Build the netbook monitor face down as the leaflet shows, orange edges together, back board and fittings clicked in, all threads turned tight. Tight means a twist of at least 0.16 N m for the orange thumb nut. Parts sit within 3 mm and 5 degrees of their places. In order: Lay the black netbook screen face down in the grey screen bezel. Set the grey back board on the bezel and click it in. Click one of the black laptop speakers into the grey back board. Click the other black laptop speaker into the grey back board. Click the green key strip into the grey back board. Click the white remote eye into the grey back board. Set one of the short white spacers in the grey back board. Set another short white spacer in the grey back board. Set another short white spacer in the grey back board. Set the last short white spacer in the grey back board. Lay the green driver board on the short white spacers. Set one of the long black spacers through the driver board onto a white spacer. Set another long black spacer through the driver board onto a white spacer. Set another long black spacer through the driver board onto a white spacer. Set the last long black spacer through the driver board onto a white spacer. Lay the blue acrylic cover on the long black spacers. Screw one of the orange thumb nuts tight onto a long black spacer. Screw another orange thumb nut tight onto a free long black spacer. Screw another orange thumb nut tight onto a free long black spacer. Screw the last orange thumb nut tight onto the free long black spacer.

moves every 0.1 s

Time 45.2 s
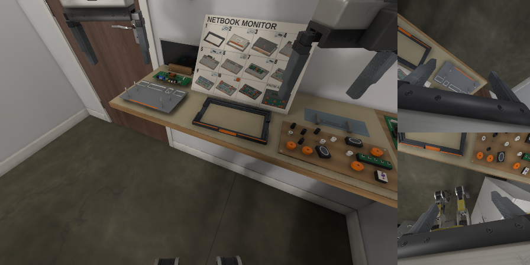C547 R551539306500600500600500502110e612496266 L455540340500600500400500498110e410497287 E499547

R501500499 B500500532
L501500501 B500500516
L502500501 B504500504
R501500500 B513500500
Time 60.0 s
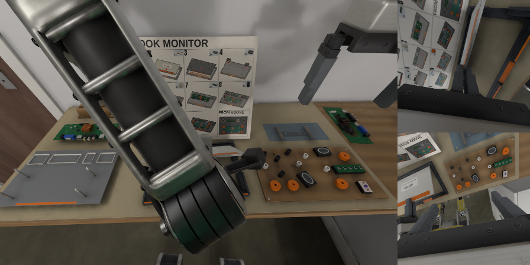C547 R558540301500600500600500493110e614496257 L498577300493570571506571430004e461489294 E504547

L500502500499500499505
L500500501500500500512
L500500500
L500500500500500500500
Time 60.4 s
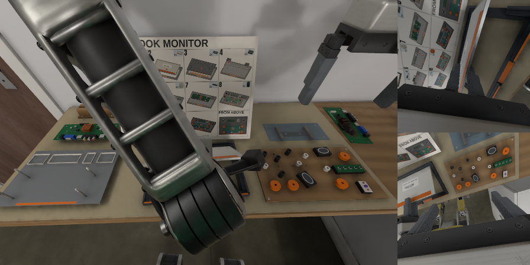C547 R558540301500600500600500493110e614496257 L498578300494571571506571430016e461489295 E504547

hold
hold
hold
L500501499500500500506
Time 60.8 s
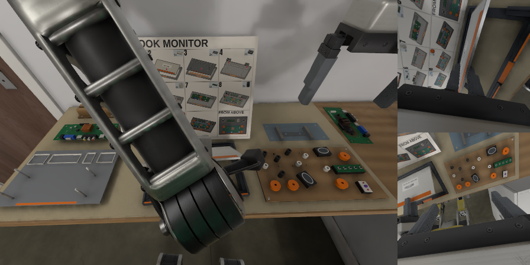C547 R558540301500600500600500493110e614496257 L498578300494571570506571430016e460489295 E504547

L500503498499500500500
L500507495497500500515
L501512493495500500500
L501516492494500499506
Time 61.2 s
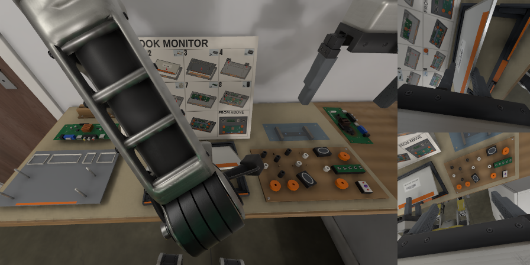C547 R558540301500600500600500493110e614496257 L498582298494574567506567426040e461491296 E504547

L501518492494500499500e503509505
L500518493494500499500e503509505
L500518495494500500500
L500518496494500500500
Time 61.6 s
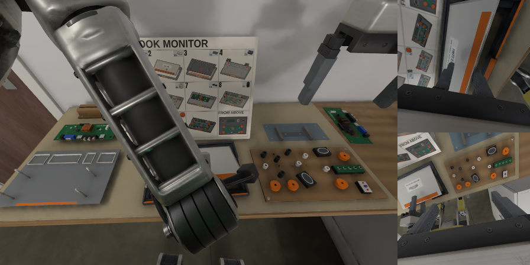C547 R558540301500600500600500493110e614496257 L498590295495580560507560420040e462496298 E504547

L501518496494500499500
L501516496493500499500
L500512496493500499500
L500509497493500499500
